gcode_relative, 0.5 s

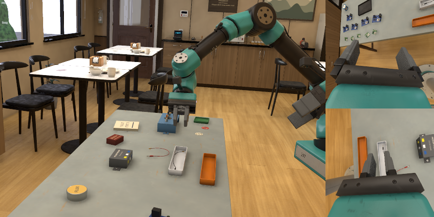R 705 -41 150, 21 76 -62, 96 -28 -2, 24. L 487 306 271, 82 -1 -57, -37 -77 -52, 94. Camera 972 1107 499, -17 -95 -25, -99 16 5

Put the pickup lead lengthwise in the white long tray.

T1 G91 G1 X-2.7 Y-7.0 Z7.1 A0.9 B-0.8 C-0.1 S45.4
T2 G91 G1 X0.0 Y-0.1 Z0.0
